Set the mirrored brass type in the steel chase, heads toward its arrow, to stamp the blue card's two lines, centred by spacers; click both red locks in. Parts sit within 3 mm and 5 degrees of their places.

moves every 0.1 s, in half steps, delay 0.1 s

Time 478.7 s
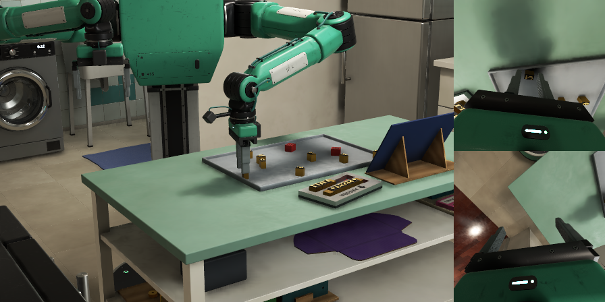C517 R420595673500600500599500513110e337552712 L508646671500600500475500597034e575562730

L500506503
L500502503
hold
hold
L500498503500500500466
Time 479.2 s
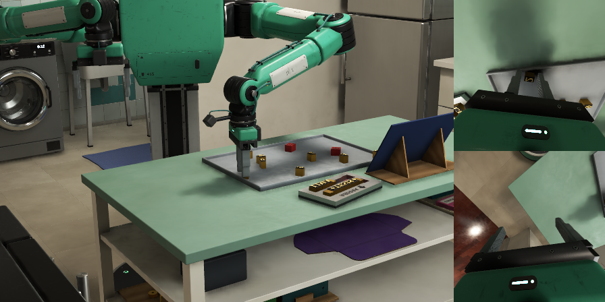C517 R420595673500600500599500513110e337552712 L508647671500600500475500597034e575564730

hold
hold
hold
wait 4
L501494502
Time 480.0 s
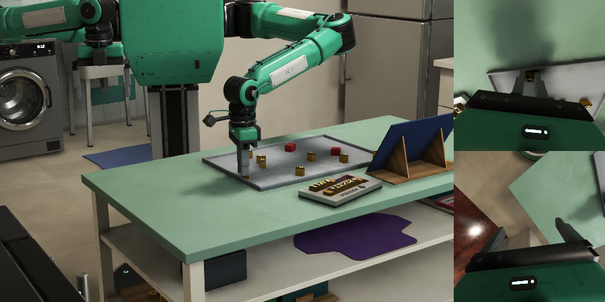C517 R420595673500600500599500513110e337552712 L508647671500600500475500597020e575564730

L503472500500502500500
L507450500500510500500
L528446495503538500500
L552454488503568500500e519482513
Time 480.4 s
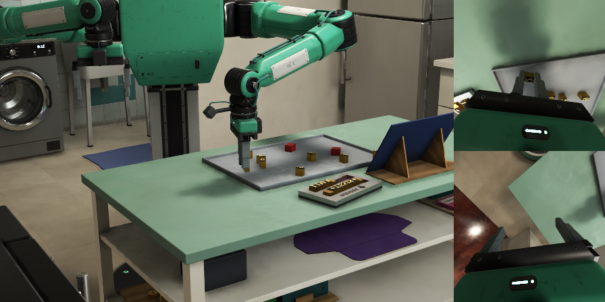C517 R420595673500600500599500513110e337552712 L510640671500600500483500598020e576561731

Re502498499 L566472483506582501500e517488515
L570486481504588499500e511494509
L568494482503590498500e511498509
L570496481505590497500
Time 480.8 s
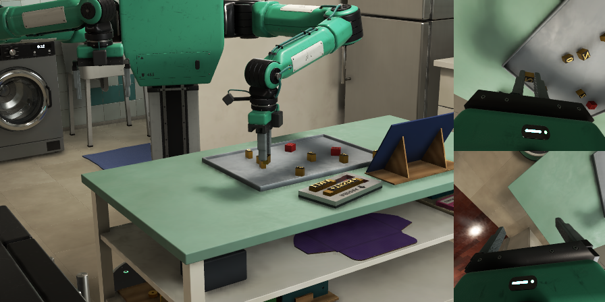C517 R421595673500600500599500513110e337552712 L524635666501600503544497590020e580558734

L570498481505590497500
L568500482502590496500
L570498481501590494500e510496510
L571498480501590494500e507494507
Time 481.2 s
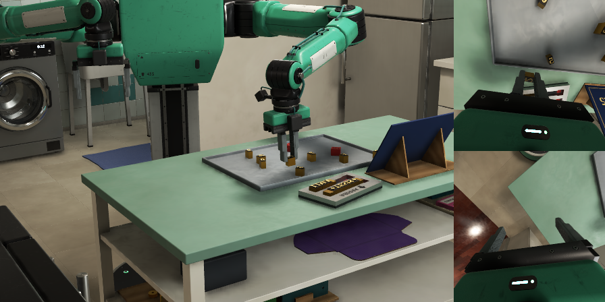C517 R420595673500600500599500513110e337551712 L539636661507600503591493541020e583559737

L570496478499590496500e510502508
L567500480499590496500e512506511
Re503508498 L564502480499586496500e511502509
L560504480499580496500
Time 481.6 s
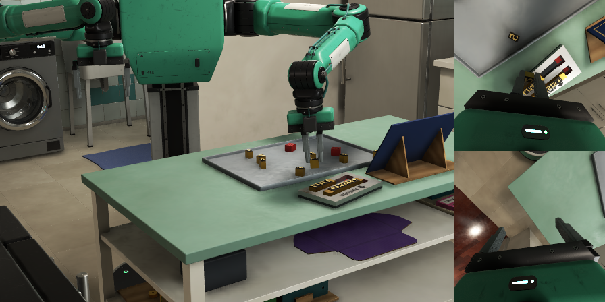C517 R421595673500600500599500513110e337551712 L555636656510599497596489475020e587558740

L551506482498570497500
L540514487496556498500
L524524493496536498500
L513526498499518498500
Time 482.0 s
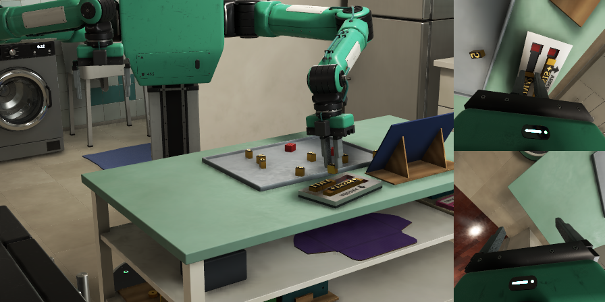C517 R421595673500600500599500513110e337552712 L565639652510599491574487434020e589560743

L503516500
L498504501
hold
hold
L500502503
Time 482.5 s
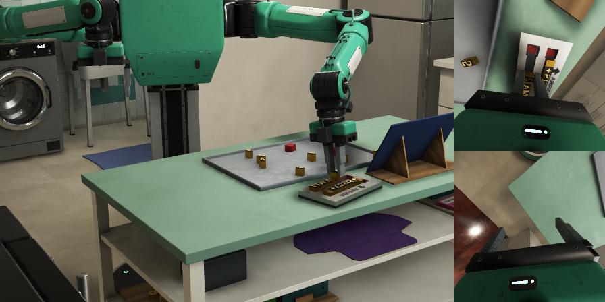C517 R421595673500600500599500513110e337552712 L566642652510599491570486430020e589562743

L500506503
L500508503500502500500
L500504503
L498500504
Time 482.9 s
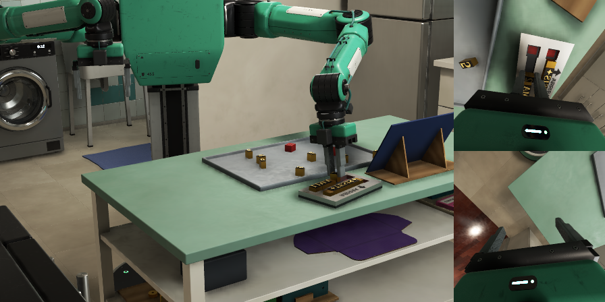C517 R421595673500600500599500513110e337552712 L566644652510599491570487430020e589563743

L496500505
L498502504505500504500
L500506503511500512500
L498510501513500515500
